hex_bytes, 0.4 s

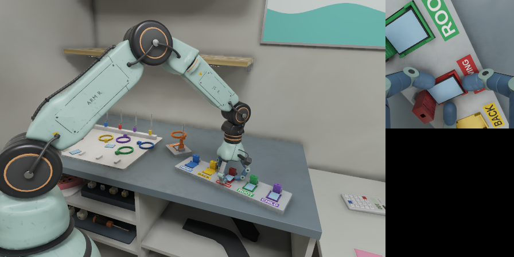R 147 467 741, -1 100 -1, -100 -1 8, 39, tips 0 -29 133, 22 12 132, -25 14 133. Base. Camera 487, 1 35 94, 100 -4 0

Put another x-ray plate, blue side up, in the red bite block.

8007FE7CC800800800B9780080080080680980F80D7FD7FA800800800
